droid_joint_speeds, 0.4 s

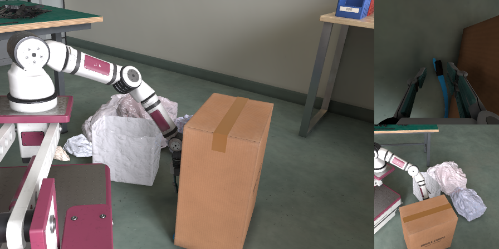R joints 65 107 -36 53 -114 -29 -87, 425 -598 57, -7 -14 -99, -45 -88 16, 46. Torso joints 8. Camera -945 -250 1021, 89 -22 -41, -21 -97 8

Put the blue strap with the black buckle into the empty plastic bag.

[0.08, 0.06, 0.01, -0.13, -0.03, -0.03, -0.13, 0.62, 0.000]
